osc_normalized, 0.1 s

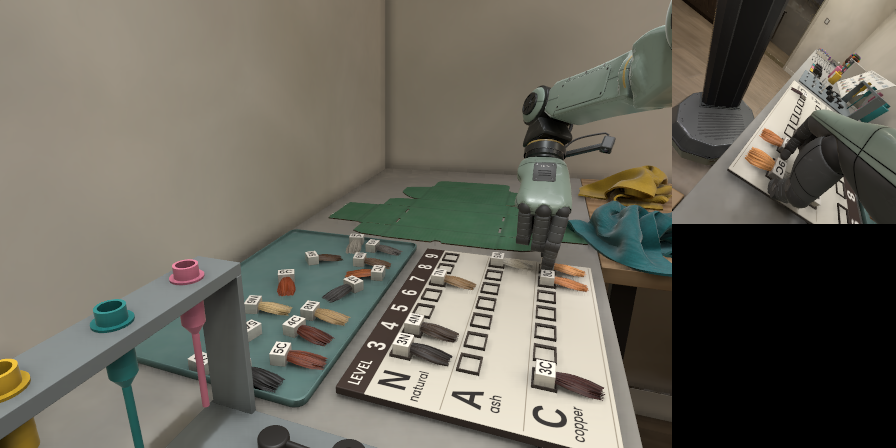R 545 -58 837, 0 -1 -100, -72 70 0, 22, tips 20 27 149, 20 83 150, 8 53 82, -14 50 73. Base. Camera -7 514 1149, 89 -32 -32, -35 -94 -3

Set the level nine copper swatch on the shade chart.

[-0.002, 0.001, 0.005, 0.000, 0.000, 0.000, 0.67, -0.001, 0.008, 0.000, 0.000, 0.000, 0.000, 0.000, -0.003, 0.008, 0.000, -0.005, 0.007, 0.000, 0.000, 0.000]
